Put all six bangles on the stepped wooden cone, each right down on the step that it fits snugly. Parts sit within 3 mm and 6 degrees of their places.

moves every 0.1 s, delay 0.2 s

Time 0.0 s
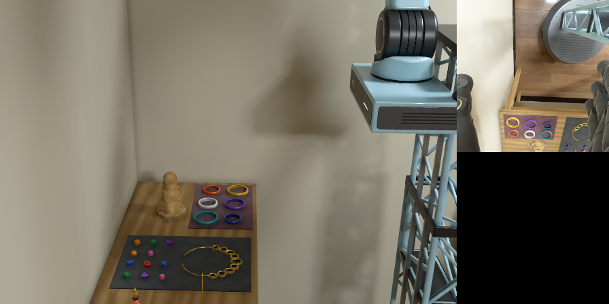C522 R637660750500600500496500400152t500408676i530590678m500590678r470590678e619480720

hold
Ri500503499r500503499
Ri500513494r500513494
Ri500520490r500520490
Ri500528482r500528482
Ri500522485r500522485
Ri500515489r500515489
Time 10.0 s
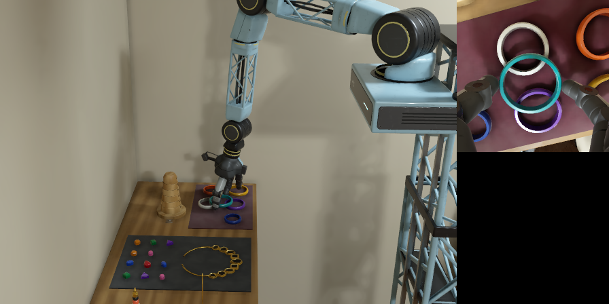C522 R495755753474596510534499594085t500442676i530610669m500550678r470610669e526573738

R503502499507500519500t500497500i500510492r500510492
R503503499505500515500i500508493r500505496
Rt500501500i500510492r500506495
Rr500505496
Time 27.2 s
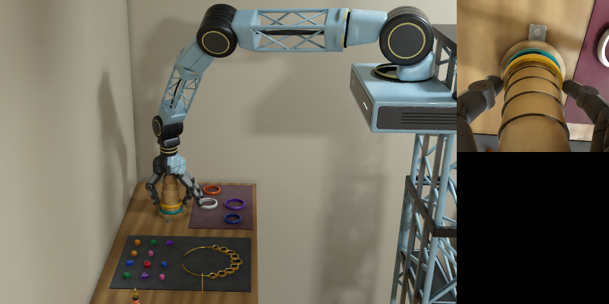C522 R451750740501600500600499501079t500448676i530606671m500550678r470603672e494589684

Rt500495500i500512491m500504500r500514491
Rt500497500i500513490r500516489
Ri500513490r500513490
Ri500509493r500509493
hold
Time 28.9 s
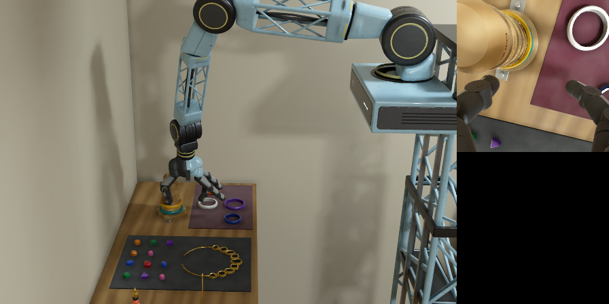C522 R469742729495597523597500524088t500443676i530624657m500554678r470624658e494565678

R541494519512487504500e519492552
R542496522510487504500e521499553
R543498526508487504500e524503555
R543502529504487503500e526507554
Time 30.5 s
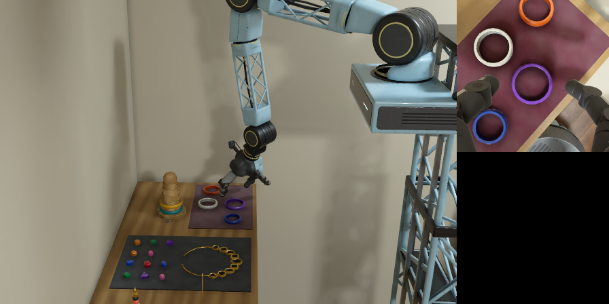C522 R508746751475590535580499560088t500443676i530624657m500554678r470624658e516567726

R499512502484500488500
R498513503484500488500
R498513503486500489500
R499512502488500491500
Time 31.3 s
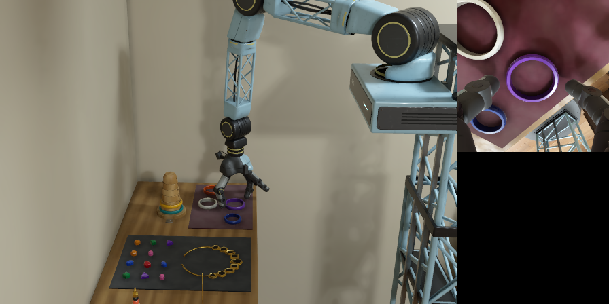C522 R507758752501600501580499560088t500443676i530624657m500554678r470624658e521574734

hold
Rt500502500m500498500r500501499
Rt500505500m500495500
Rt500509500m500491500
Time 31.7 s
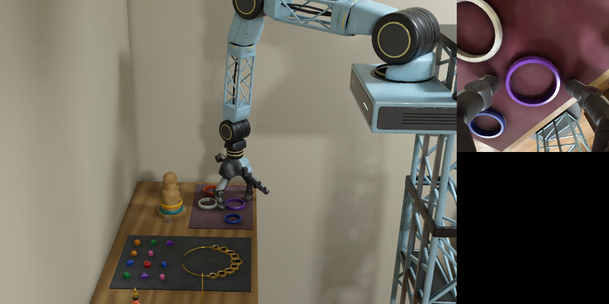C522 R507758752501600501580499560088t500443676i530624657m500555678r470623658e522575734

Rt500512500m500488500
R501502500t500502500m500499500
Rt500504500i500498502m500495500r500500499
Rt500505500i500493506m500493500r500496503
Rr500494505
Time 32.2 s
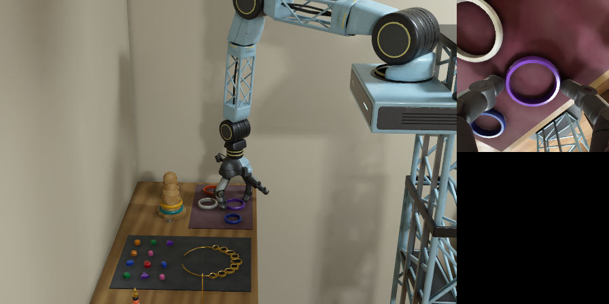C522 R507758752500600501580499560075t500449676i530624657m500547678r470623659e522575734

Rt500506500i500492506r500496503
Rt500506500i500492506m500494500r500498501
Ri500492506r500499501
R500501499i500492505m500493500
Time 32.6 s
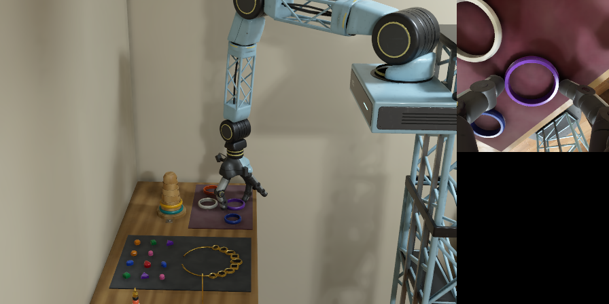C522 R507758752500600500580499560071t500450676i530616664m500545678r470613667e522575735

R498491499500499500500i500493504
R495478498500498500500
R487465497500496500500t500505500i500495503m500493499r500501499
R479459495500494500500
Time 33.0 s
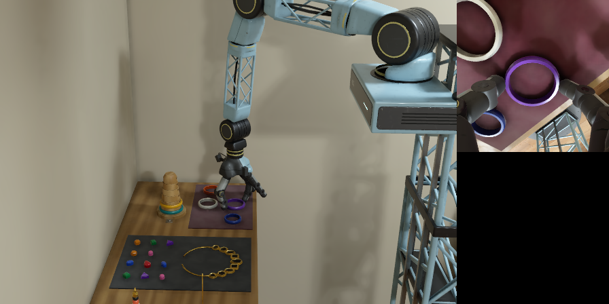C522 R507756752500600500579500561070t500452676i530607670m500545678r470612668e522571734

R472458494500492499500
R468460493500491499500
R465463492500491500500
R462465492500491500500e494476481
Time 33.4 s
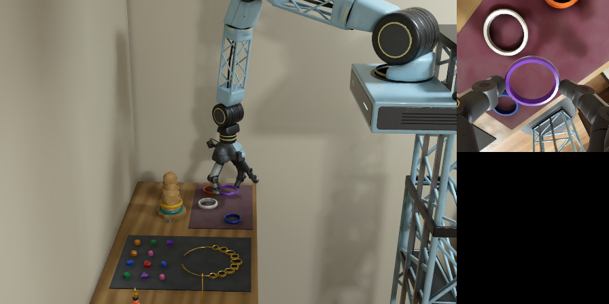C522 R497739750500600501573499568070t500452676i530603672m500545678r470609670e519556726

R460468491500490500500
R457471491500490500500
R455475490500491500500
R454478490500492500500
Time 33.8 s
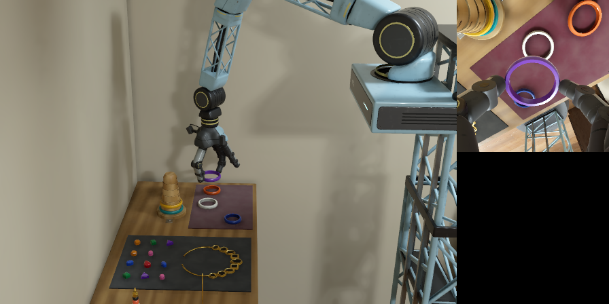C522 R481724746500600501563499578070t500452676i530603672m500545678r470609670e516547717

R453485489500492500500
R454491490500493500500
R461500492500495500500
R470505494500496500500e492517496
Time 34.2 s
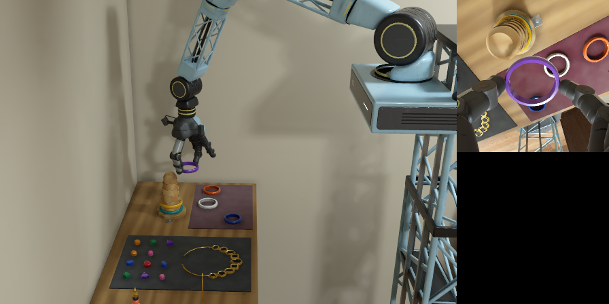C522 R461716742500600501553499585070t500452676i530603672m500545678r470609670e510548709

R483505497e496511499
hold
hold
hold
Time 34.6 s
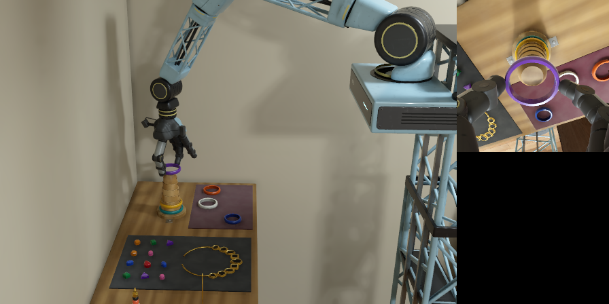C522 R450717740501600501549498587070t500452676i530603672m500545678r470609670e508553707

R501509501
R501520501
R501530501
R500534500
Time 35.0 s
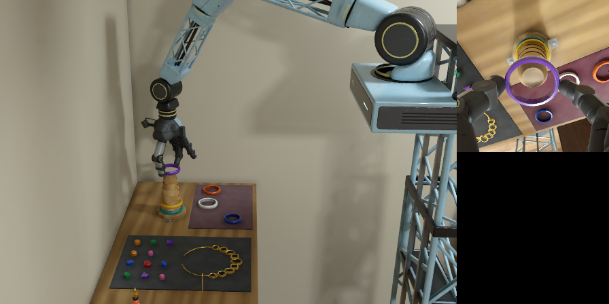C522 R451720740501600501549499587070t500452676i530603672m500545678r470609670e507556708

R500536500
R500534500
R500526500
R500516500
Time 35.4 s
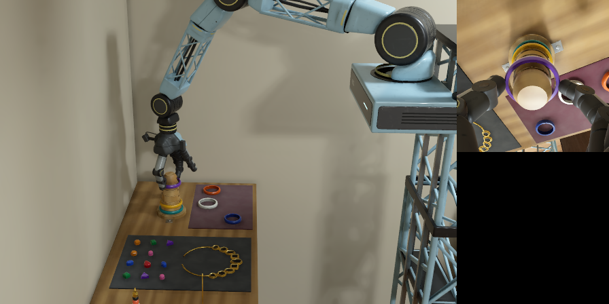C522 R451734740501600501549499587070t500452676i530603672m500545678r470609670e505569709

R501511499
R500510500
R500510500
R500509500t500504499m500495499r500503498
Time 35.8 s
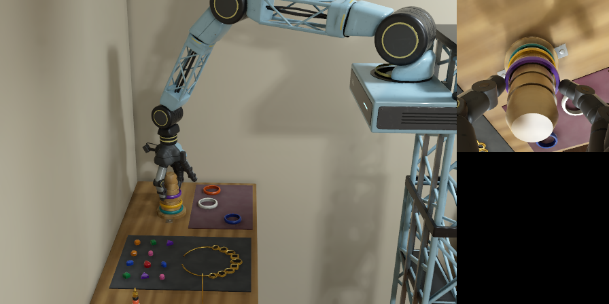C522 R451741740501600501549499587070t500452676i530603672m500545678r470609670e504575709

R500505500t500501500m500498500r500501499
Rt500499500m500501500r500501500
hold
Rt500499500m500501500r500501499
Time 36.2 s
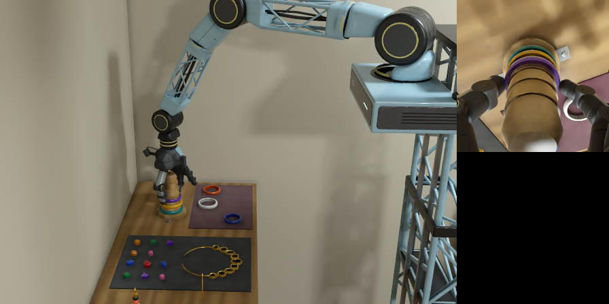C522 R451744740501600501549499587070t500451676i530603672m500545678r470608670e504577709

Rt500499500m500501500r500501500
Rt500497500m500503500
Rt500494500i500507496m500507500r500505497
Rt500494500i500514491m500505500r500508494
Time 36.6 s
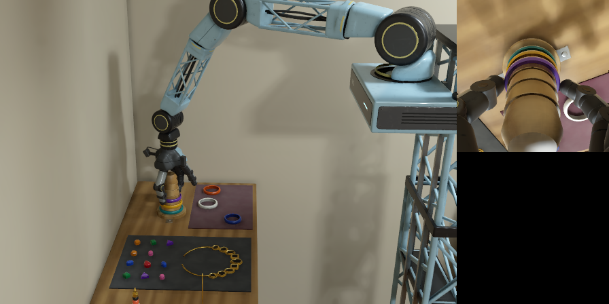C522 R451745740500600501549499587073t500450676i530603672m500547678r470610669e504577709

Rt500497500i500516489r500507495
Ri500514490r500507494
Ri500509493r500506495
Ri500506495
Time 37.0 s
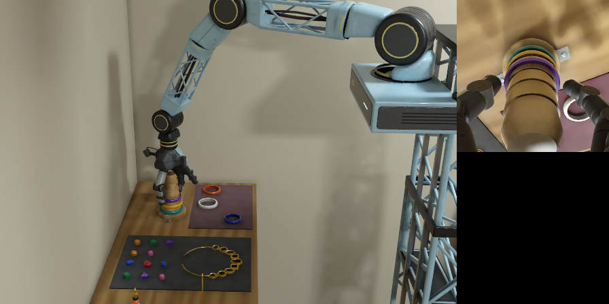C522 R451745740500600501549499587083t500445676i530616664m500552678r470616664e504577709

hold
Ri500503497r500505496
R502499499500500501500r500505496
R510496496502500504500r500505496
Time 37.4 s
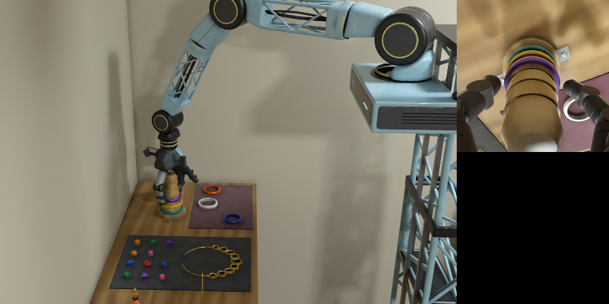C522 R451745740500600501549499587083t500445676i530622659m500552678r470619662e504577709

R521492493504499507500
R529489493506499511500
R533488497507499514500
R534489503508499515500
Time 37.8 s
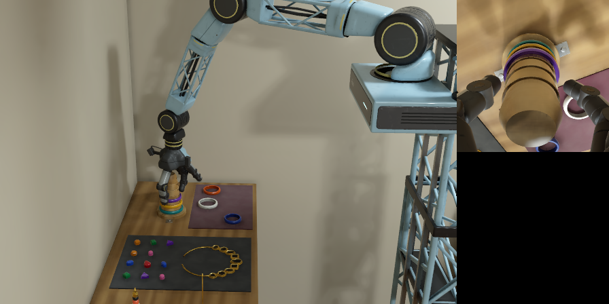C522 R456742739493600505548499588083t500445676i530622659m500552678r470624658e505567709

R533491508508499515500i500504496
R532493513508498516500e517492525
R532496519507498516500e519500530
R532502525506498513500e522508535
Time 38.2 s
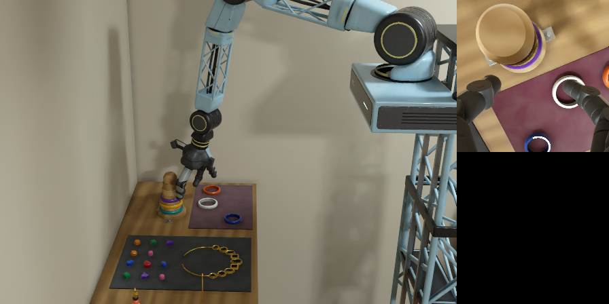C522 R470738740472594516547499588083t500445676i530622659m500552678r470624657e512559717

R529509528504499509500
R520517523502499504500
R511520514
R504514505
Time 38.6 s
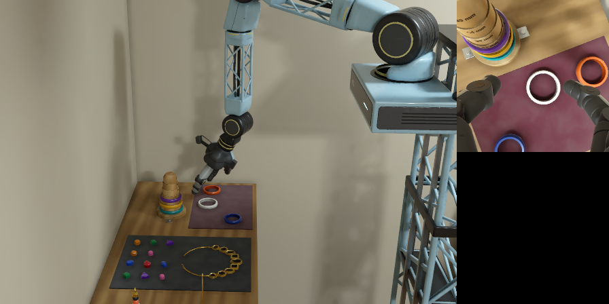C522 R482739751456587523545499590083t500445676i530622659m500552678r470625657e520564730

R501505501
hold
hold
R499504500498500496500
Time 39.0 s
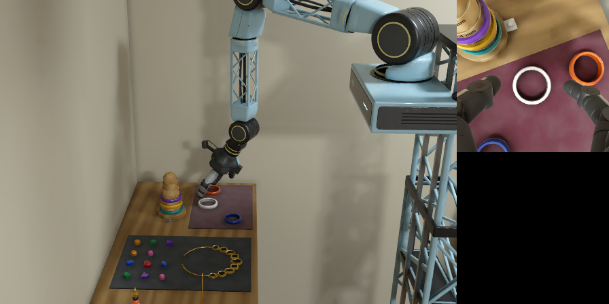C522 R484744753456587523544499590083t500445676i530622659m500552678r470625657e521568732

R499508500496500492500
R499510501494500488500
R499510501493500486500
R498510501493500485500
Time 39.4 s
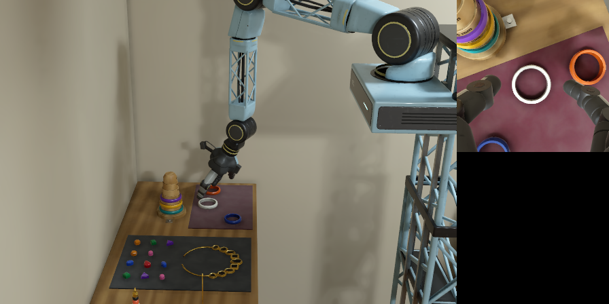C522 R484747753463591519544499590083t500445676i530622659m500552678r470625657e521568732

R498510501493500485500
R497510501493500485500
R498510501493500485500
R498510500494500487500
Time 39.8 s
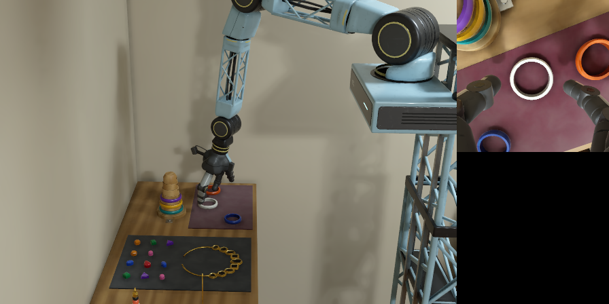C522 R483751753483598509544499590083t500445676i530622659m500552678r470625657e519572731

R498509500495500490500
R499512500497500494500
R500512501
R501509499
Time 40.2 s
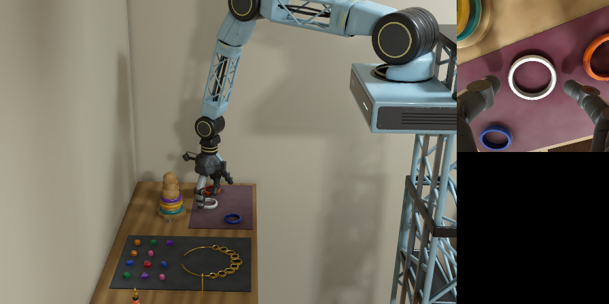C522 R483756753499600501544500590083t500445676i530622659m500552678r470625657e518579730

hold
R500502500t500503500i500502498m500496500
Rt500507500m500492500
Rt500510500m500489500
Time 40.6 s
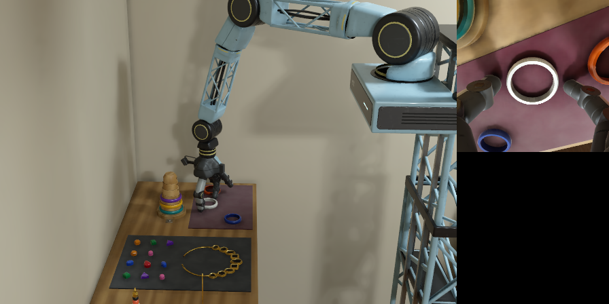C522 R483758753500600501544499590084t500445676i530622659m500552678r470625657e518581730

Rt500512500i500503497m500488500
Rt500502500m500499500
Rt500504500i500502498m500495500r500497502
Rt500505499i500498501m500493499r500493506
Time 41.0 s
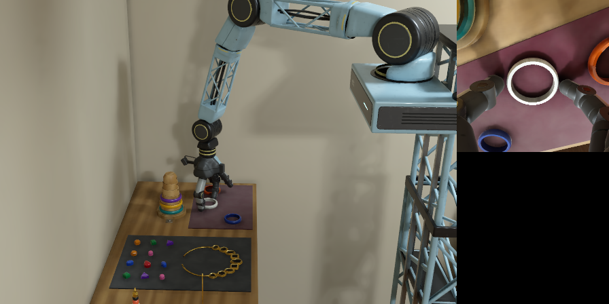C522 R483758753500600500544500590068t500452676i530621660m500543678r470625657e518581730

Ri500496503r500493506
Rt500506499i500496503r500492506
Ri500498501m500494500r500492506
Rr500492506
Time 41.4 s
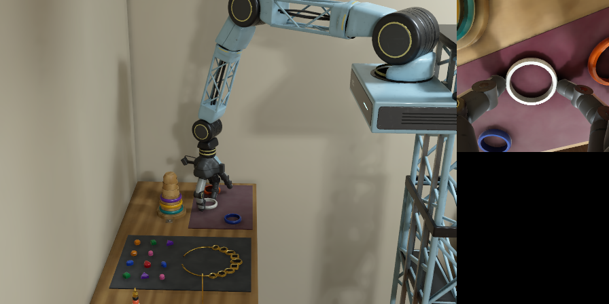C522 R483758753500600500544500590066t500453676i530614666m500542677r470618662e518581730

Ri500502499r500492505
hold
R502496500500499500500
R503484501500496500500i500503498r500496502
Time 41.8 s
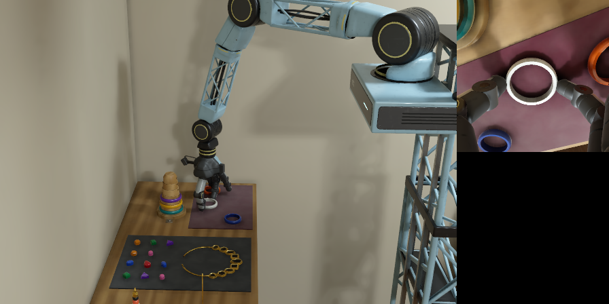C522 R483758753500600500544499590065t500453675i530609670m500542678r470608669e518581730

R501469501500493500500
R497458499500490500500e506461501
R492454496500487500500e506459499
R486453494500485500500e505460496
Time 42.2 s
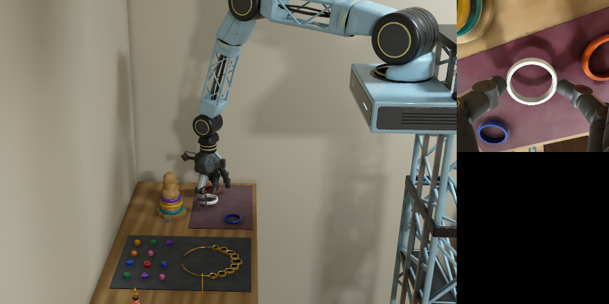C522 R483749754500600501537499593065t500453675i530612668m500542678r470604671e519569731

R480455491500484500500e504464494
R476457489500484499500t500505500m500493499r500499501
R471461487500484499500
R466466485499484499500
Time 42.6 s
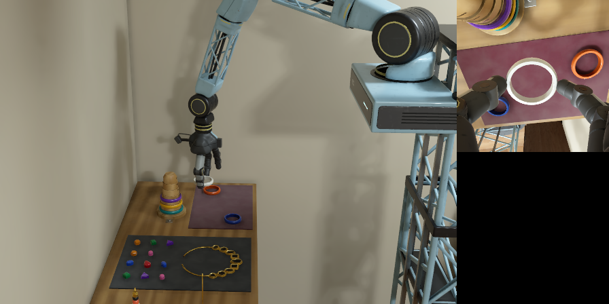C522 R477730751499600501516499599065t500453675i530612667m500542678r470604672e521553728

R463475485499485500500
R460484484500486500500
R462494484500489500500
R469502486500492500500e491514494
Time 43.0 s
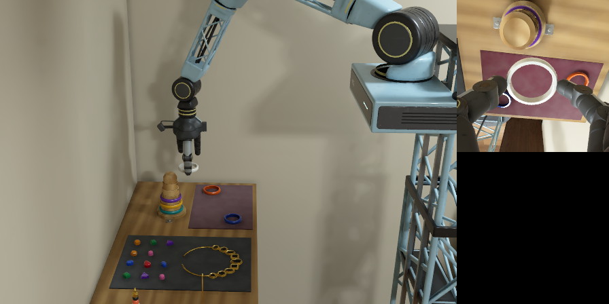C522 R462717745500600501493499600065t500454676i530612667m500542678r470603673e519549723

R481506492500496500500
R492504497
R498500499
hold
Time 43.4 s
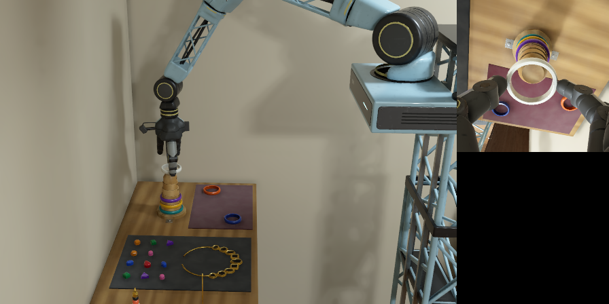C522 R451717740500600501483499599065t500454676i530612667m500542678r470603673e515554720

hold
R501510502
R500521502
R500535501
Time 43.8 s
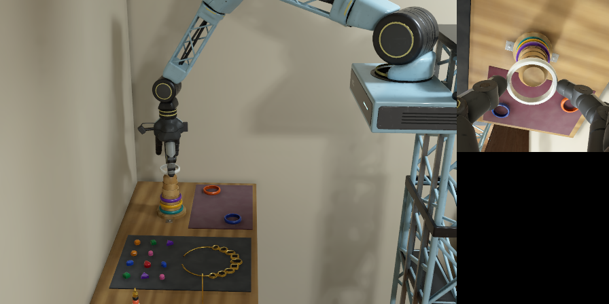C522 R451717740500600501483499599065t500454676i530612667m500542678r470603673e515555721

R499540501
R501533500
R500519500
R500511499
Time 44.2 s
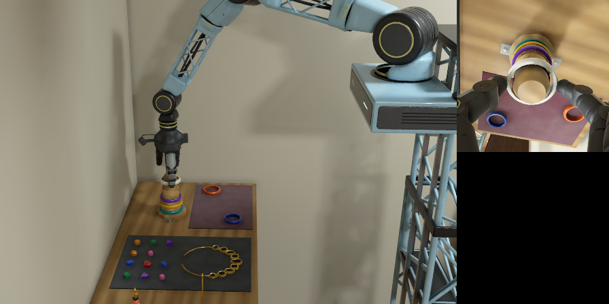C522 R451732741500600501483499599065t500454676i530612667m500542678r470603673e512568721

R500510499
R500510500
R500509500t500504500m500494499
R501505500t500501500m500498500
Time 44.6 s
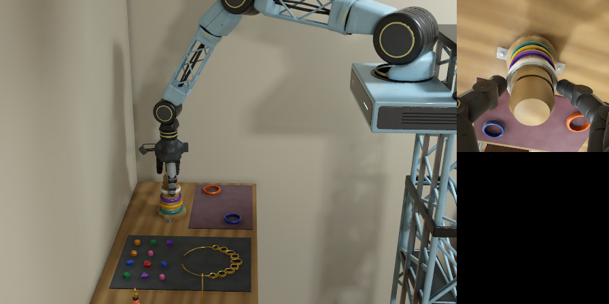C522 R451737740500600501483499599065t500454676i530612667m500542678r470603673e512572721

R501502500500499500500t500499500m500501500
hold
R500501500500500500500t500499500m500501500
Rt500499500m500501500
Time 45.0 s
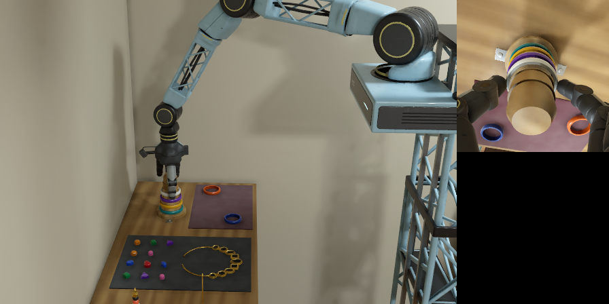C522 R451739741500600501482499598067t500453676i530612667m500543678r470603673e512573721

Rt500497500m500503500
Rt500494500i500504497m500507500r500507496
Rt500495500i500507494m500505500r500514491
Rt500498500i500506495r500516489
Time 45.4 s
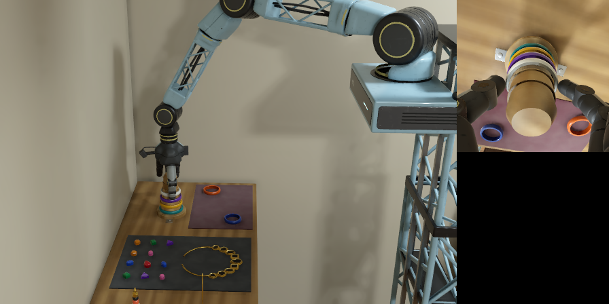C522 R451739741500600501483499598073t500450676i530613667m500546678r470604672e512573721

Ri500505496m500501500r500514490
Rt500501500i500506495r500509492
Ri500505496r500506495
Ri500505496
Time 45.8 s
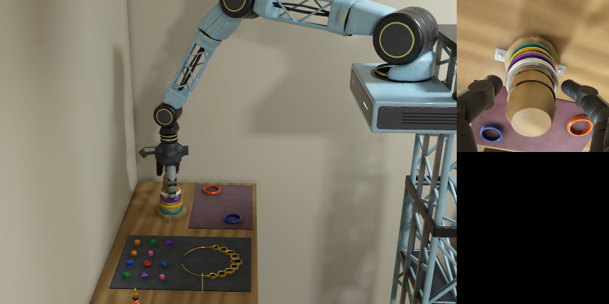C522 R451739741500600501483499598078t500447676i530617663m500549678r470621660e512573721

Ri500505496r500502498
R502499500500499500500i500505496
R510496504500495500500
R518492509500491500500i500502498
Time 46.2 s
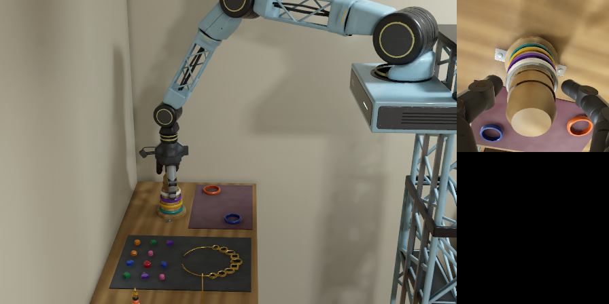C522 R451739741500600501482499598078t500448676i530622659m500549678r470624658e512573721

R523491516500486500500i500502498e518487522
R524494520500483500500e521490525
R523498522499481500500i500503497
R521500523500481500500
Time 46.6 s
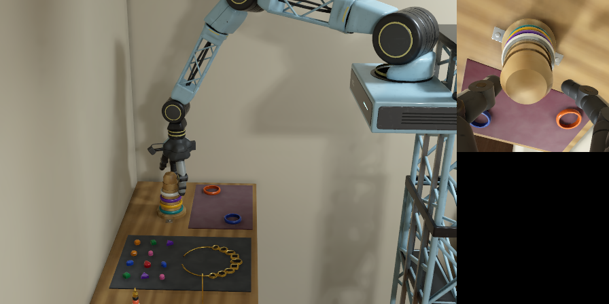C522 R460736746499600501464499593078t500448676i530622659m500549678r470624657e518568728

R520501522500481500500
R518502521500481500500i500504496
R516503521500481499500
R516504521500481499500
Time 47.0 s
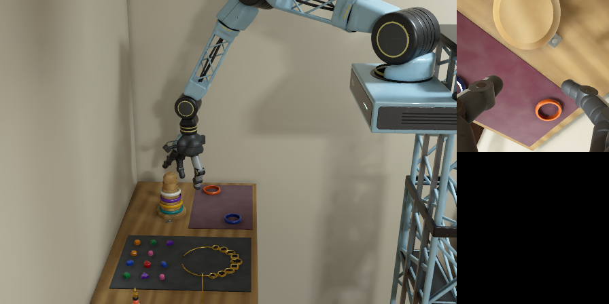C522 R468737756499600501439499579078t500448676i530622659m500549678r470624657e526568738

R516504522500482500500
R516505522500482500500
R517506523500481500500
R517507524500481500500
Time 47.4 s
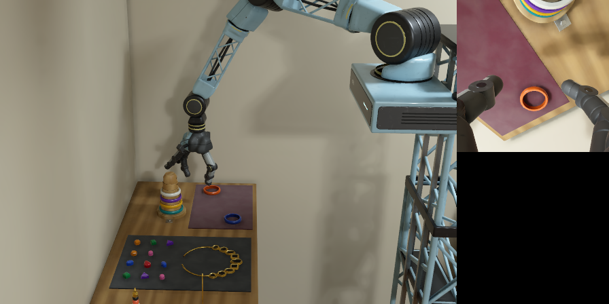C522 R475738765499600501419499559078t500448676i530622659m500549678r470624657e534571746

R517507526500482500500e526515522
R518508526500482500500
R516509524500485500500
R513507520500489500500
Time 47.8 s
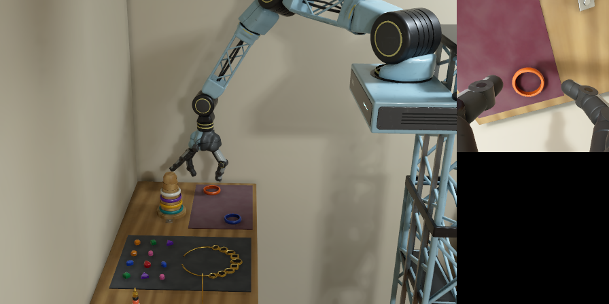C522 R482742776499600501406499534078t500448676i530622659m500549678r470624657e545577755

R508505511500494500500
hold
hold
hold
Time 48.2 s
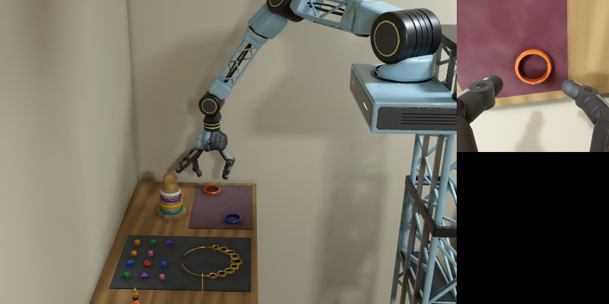C522 R486744781499600500403499524078t500448676i530622659m500549678r470624657e550580758

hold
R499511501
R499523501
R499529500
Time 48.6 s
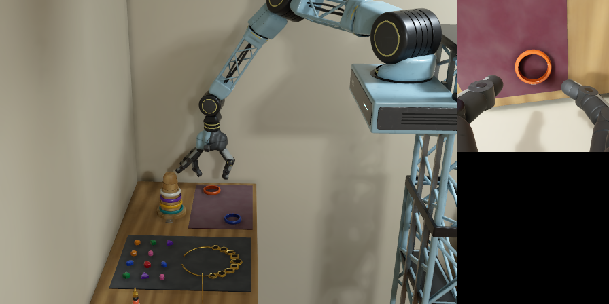C522 R486745781499600500403499524078t500448676i530622659m500549678r470624657e549581758

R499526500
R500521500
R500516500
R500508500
